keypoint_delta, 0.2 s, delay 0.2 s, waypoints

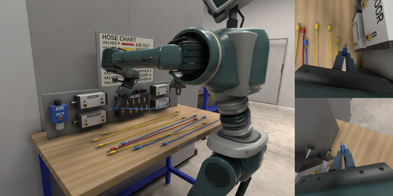R 244 256 1383, 11 86 50, 97 0 -22, 13. L -174 260 969, -44 87 -22, -46 -1 89, 13. Base. Camera 397, 0 21 98, 100 -1 0

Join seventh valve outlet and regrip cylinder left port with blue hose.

R475457451484501494460501509 L481461455501500524478500542 B501500500
